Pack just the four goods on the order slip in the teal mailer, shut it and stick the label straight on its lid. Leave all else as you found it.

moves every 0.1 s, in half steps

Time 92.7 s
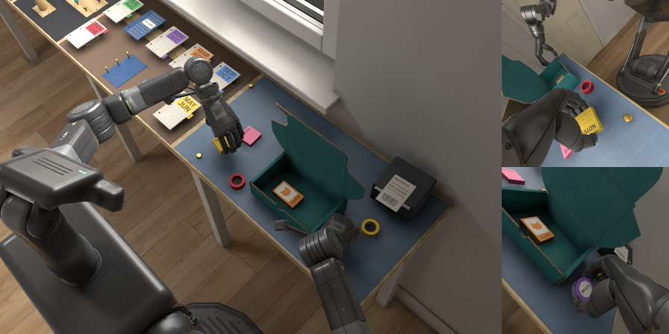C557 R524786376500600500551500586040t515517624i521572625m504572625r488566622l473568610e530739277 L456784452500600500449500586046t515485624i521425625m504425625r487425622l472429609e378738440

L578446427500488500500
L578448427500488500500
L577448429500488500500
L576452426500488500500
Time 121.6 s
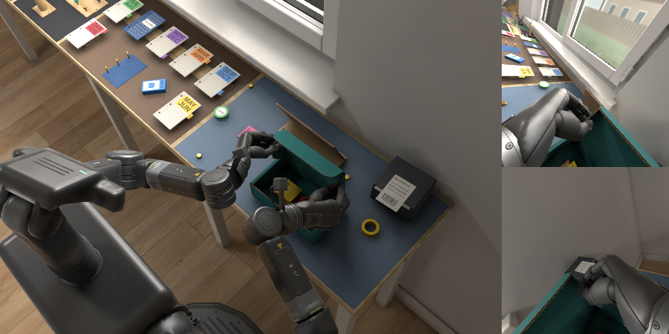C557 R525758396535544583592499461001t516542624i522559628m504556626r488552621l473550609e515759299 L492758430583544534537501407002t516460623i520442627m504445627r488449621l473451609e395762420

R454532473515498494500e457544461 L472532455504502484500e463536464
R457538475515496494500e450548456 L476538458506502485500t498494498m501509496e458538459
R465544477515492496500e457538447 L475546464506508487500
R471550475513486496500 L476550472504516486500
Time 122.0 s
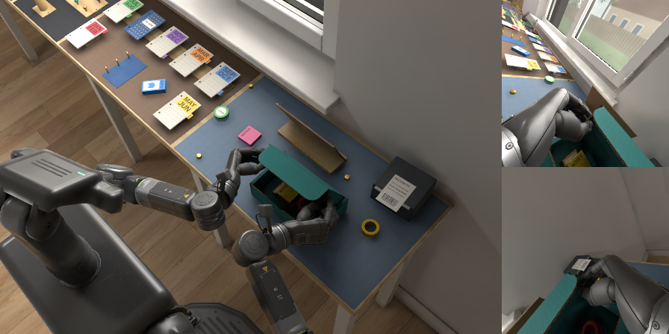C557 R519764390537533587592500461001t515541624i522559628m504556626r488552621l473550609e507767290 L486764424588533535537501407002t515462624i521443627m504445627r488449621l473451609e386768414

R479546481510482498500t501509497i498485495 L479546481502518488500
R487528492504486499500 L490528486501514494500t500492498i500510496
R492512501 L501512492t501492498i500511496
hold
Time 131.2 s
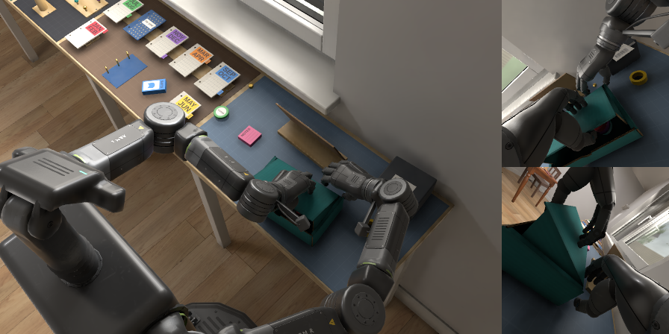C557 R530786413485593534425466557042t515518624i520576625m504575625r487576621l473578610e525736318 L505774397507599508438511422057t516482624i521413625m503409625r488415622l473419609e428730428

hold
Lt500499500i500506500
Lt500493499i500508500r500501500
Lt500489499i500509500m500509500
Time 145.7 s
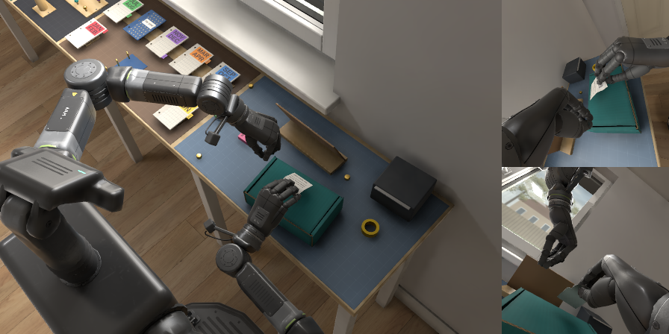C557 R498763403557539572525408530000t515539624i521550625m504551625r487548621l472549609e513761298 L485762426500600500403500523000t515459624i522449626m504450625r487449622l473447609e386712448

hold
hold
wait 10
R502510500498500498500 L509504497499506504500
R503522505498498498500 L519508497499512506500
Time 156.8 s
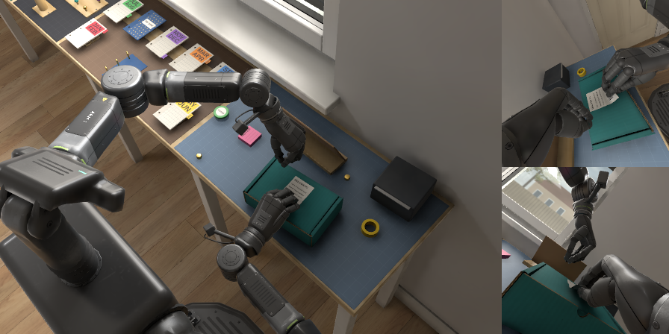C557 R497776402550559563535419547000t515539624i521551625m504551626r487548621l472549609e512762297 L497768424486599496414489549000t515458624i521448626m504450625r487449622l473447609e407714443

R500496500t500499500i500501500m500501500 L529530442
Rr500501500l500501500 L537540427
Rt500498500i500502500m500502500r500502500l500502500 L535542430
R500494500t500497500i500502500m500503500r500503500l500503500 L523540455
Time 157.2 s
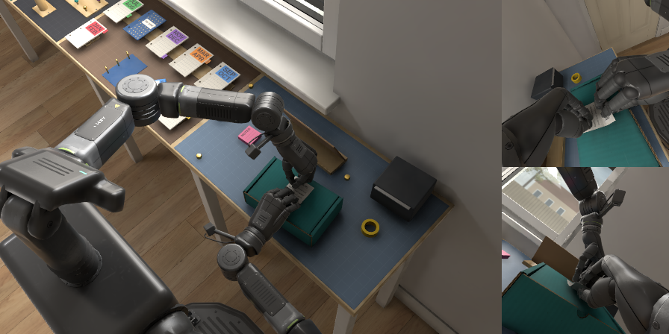C557 R497776403550559563535419547000t516538624i521552625m504553625r487549621l472550609e512762297 L504776411485599496414489549000t515458624i521448626m504450625r487449622l473447609e414718440

R502492500t500496500i500504500m500504500r500504500l500504500 L509532481
R502492500t499491500i500509500m500509500r500511500l500511500 L501518496
R500492500t499492500r500509500 L496514499
R498492498r500509500l500506500 Lt501492497i499503499
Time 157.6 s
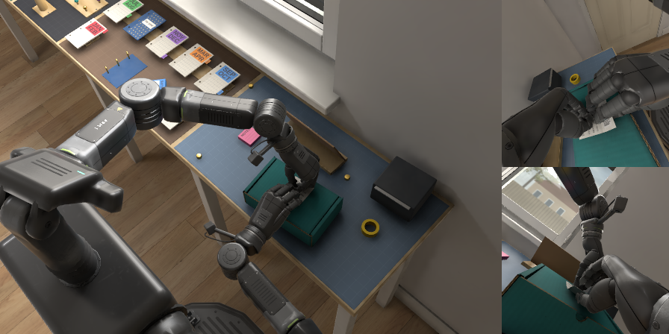C557 R497774403550559563535419547019t515527625i521561625m504561625r487559621l472560609e512761298 L505778410486599496413490549000t514460625i521451625m504452624r487450621l473447609e416720438

Rt499497499l500506500 Lt502489496i499504498m501500500
R497496493i500501500
R495496493t499501499 Lt502488496i500505498
Rt499503500
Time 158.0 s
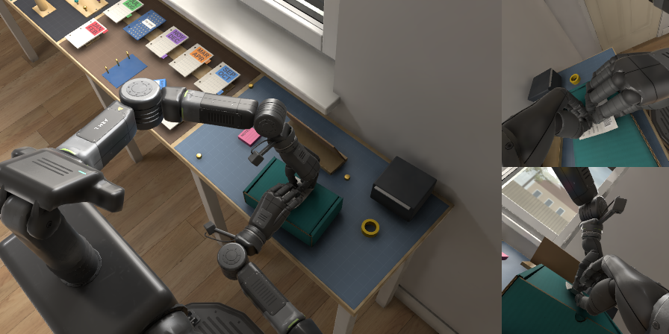C557 R497774403551559563535419547022t516525624i521562625m504562625r487563621l472565609e512761297 L505778410486599496413490549000t514459624i521451625m505452624r488451621l473447609e416720438

hold
Rt499504500
hold
Rt499503499
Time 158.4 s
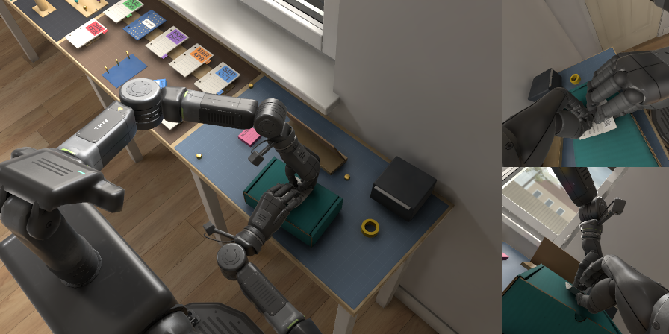C557 R497774402550559563535419547019t515528625i521562625m504562625r487563621l472565609e512761297 L505778410486599496413490549000t514459624i521451625m505452624r488451621l473447609e416720438

Rt499503499
hold
Rt500502500
hold
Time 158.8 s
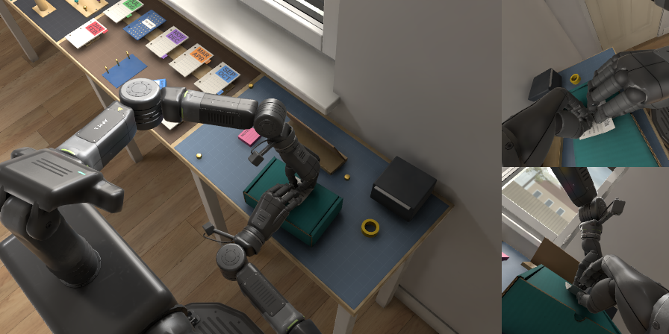C557 R496774402550559563535419547017t514530624i521562625m504562625r487563621l472565609e512761297 L505778410486599496413490549000t514459624i521451625m505452624r488450621l473447609e416720438

R497498493t501501501
R488498484
R484494473 L494506499
R485490463e505498481 L494492499e497490504
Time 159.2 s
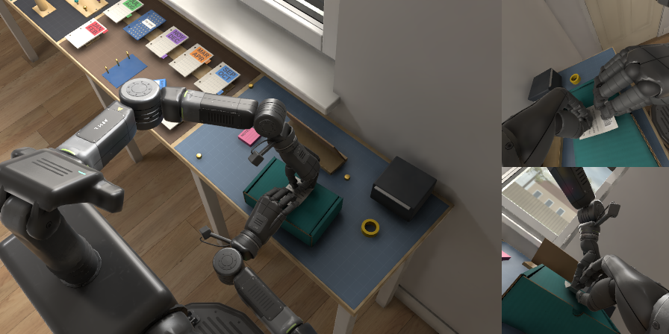C557 R494773399550559563535419547016t515531625i521562625m504562625r487563621l472565609e512762296 L505778410486599496413490549000t514459624i521451625m505452624r487450621l473447609e416720438

R499482453e517488466 L491486495
R515472440e528478450 L488486488
R525462429 L486498486
R529458426 L491514491
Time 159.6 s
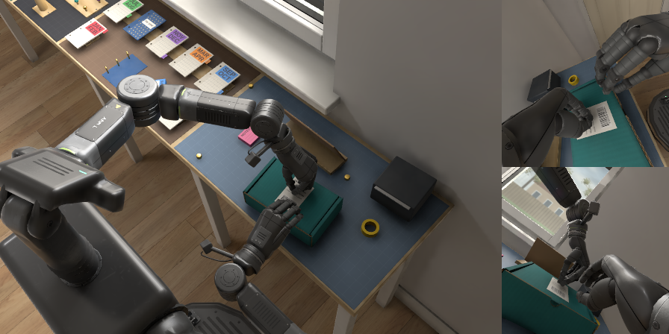C557 R497768387550559563535419547016t515531625i521562625m504562625r487563621l472565609e516758287 L503777408486599496414489549000t515458624i522450625m505451625r487449622l473447609e415719439

R525466443 L496518497
R513482470 L498512500
L498502500t501493498i499504499
L498488502t501497499i499501499m499499501
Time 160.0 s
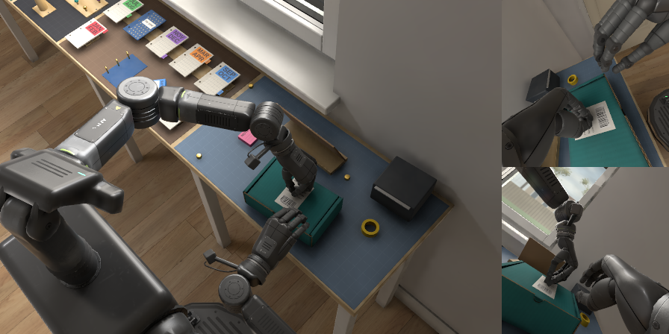C557 R500765381550559563535419547016t515531625i521562625m504562625r487563621l472565609e519755279 L503778408486599496414489549000t514458624i521450626m505451624r487450621l473447609e414720439

L488482488m499499501
R500498500 L469486465t500498499i500501499
L462502456
L474518470t501497499
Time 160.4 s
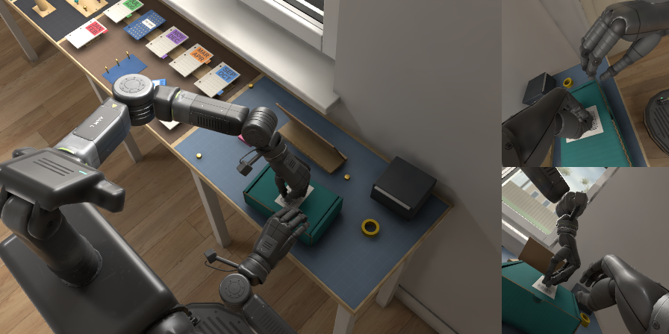C557 R500765381550559563535419547016t515531625i521562625m504562625r487563621l472565609e519755279 L498777402486599496414489549000t514460624i521451625m504451625r487449622l473447609e411719441

L491518491
L500512500
L498500502
L498486502e504486503
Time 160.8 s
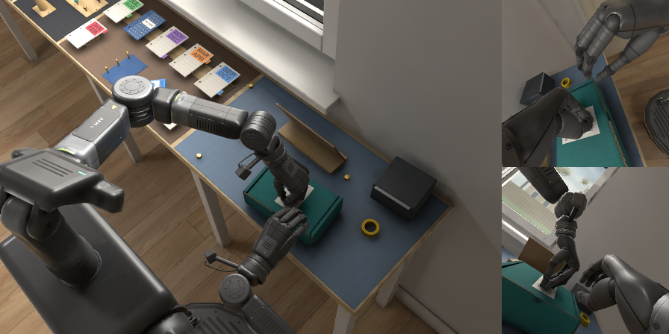C557 R500765381550559563535419547016t515531625i521562625m504562625r487563621l472565609e519755279 L498778402486599496414489549000t514461625i521452625m504452624r487450622l473447609e411720441

L494480497i500498500
L491486491
L488504488
L493518491
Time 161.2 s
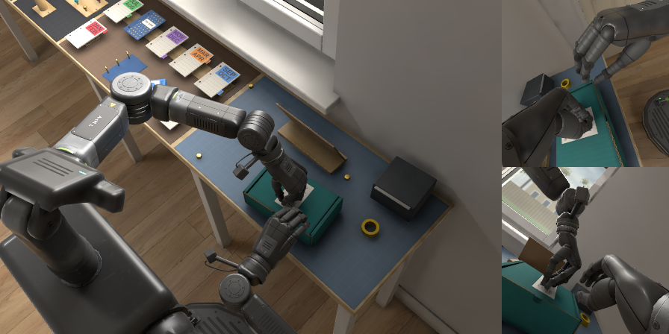C557 R500765381550559563535419547016t515531625i521562625m504562625r487563621l472565609e519755279 L496777401486599496414489549000t514461625i521452625m504451625r487449622l473447609e410718441

L497520495t501497498
Li501498500
Lt501496498
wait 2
Li500498500
hold
R498500502
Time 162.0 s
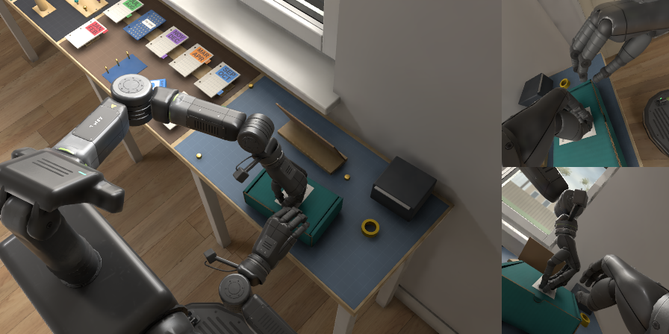C557 R500765381550559563535419547016t515531625i521562625m504562625r487563621l472565609e519755279 L496778400486599497414490549000t514461624i521452625m504452624r488451621l473447609e411719441

hold
hold
hold
R501492496t500498500i500503501m500503500r500503500l500502500 L496476501i501496501
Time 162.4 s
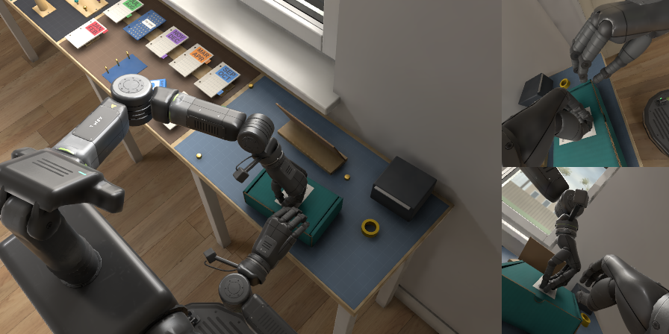C557 R500765381550559563535419547016t515531625i521562625m504562625r487563621l472565609e519755279 L496778400486599497414490549000t514461624i521452625m504452624r487450621l473447609e411719441

R503486492t500492500i500508501m500508500r500508500l500508500 L489448506500500500500t500503500i501491502m500491502r499491502l498494501
R504482488t500487500i500513500m500513500r500511500l500512500 L471430520499494494500t500517501i501477503m499479503r500481501l498485502
R502482488t500483500i500516500m500515500r500512501l501513500 L448436535500488488500t500526501i502471501m500478501r500478500l500479501
R501482490m500512500r500512500l500512500 L432444548500482484500i500476499m500479499r501480499l501481499e396472531
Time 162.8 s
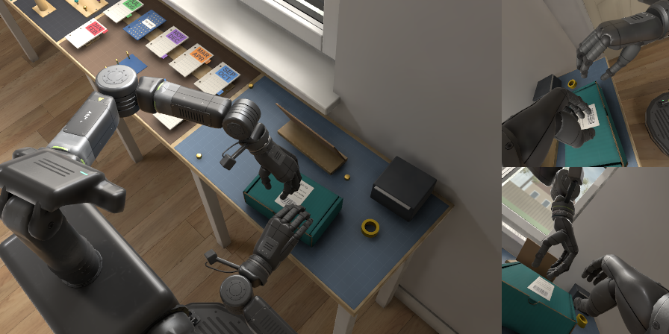C557 R501762379550559563535419547047t515516625i521578626m504578626r487576622l473579610e520754278 L490766405491600496411494545036t514480625i523428627m503430626r487429622l471429611e403715445

R501482490 L423448553503480482500i499487498m501487499l501490499
R504482488 L421450553502480484500t501504500r500494499l501492499
R504484488 L426450552500482484500t501501500
R504484488 L428452552500482484500r500499500
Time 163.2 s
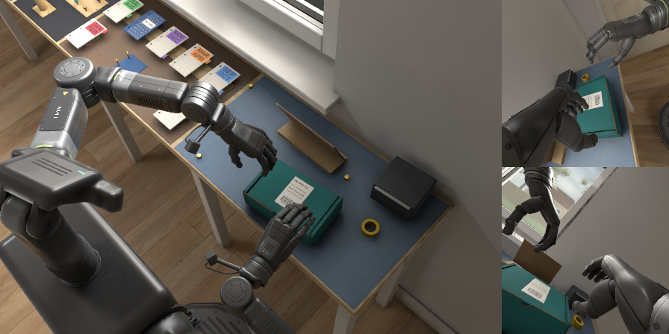C557 R501759378550559563535419547055t515512625i521581626m504582625r487582621l472584610e521752276 L476757416504600497405505532052t514487625i522420626m504421626r487421621l473418610e380710449

R504484488 L430456548500484484500t501499500i499501500
L453470531501488490500
hold
hold
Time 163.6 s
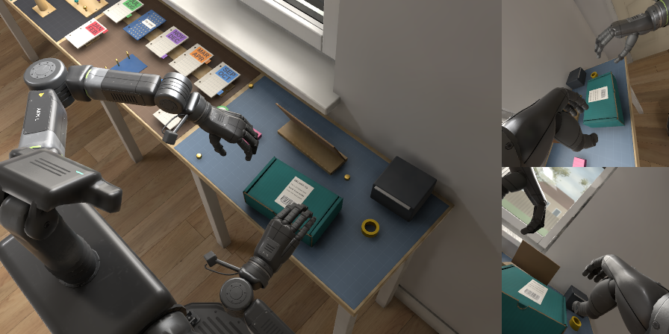C557 R501757376550559563535419547055t515512625i521581626m504582625r487582621l472584610e522751275 L468752421510599498404511526051t515486625i521421626m504421626r488420622l473418610e365708447

hold
hold
hold
hold
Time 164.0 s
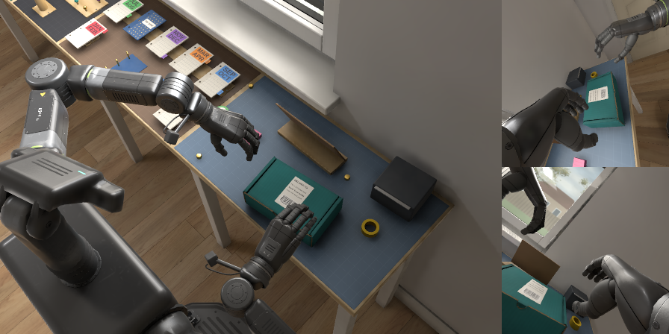C557 R502757376550559563535419547055t515512625i521581626m504582625r487582621l472584610e522751275 L468752421510599498404510526051t515486625i521421626m504421626r488420622l473418610e365708447

hold
hold
hold
hold
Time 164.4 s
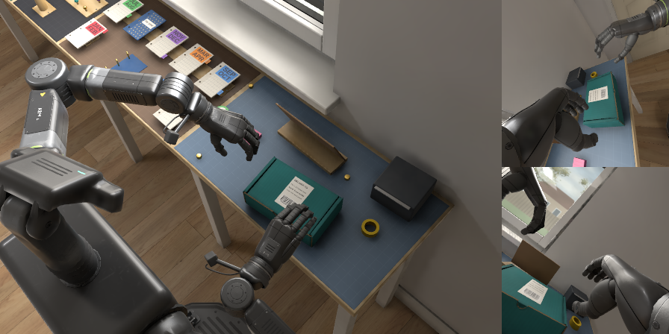C557 R502757376550559563535419547055t515512625i521581626m504582625r487582621l472584610e522751275 L468752421510599498404510526051t515486625i521421626m504421626r488420622l473418610e365708447

hold
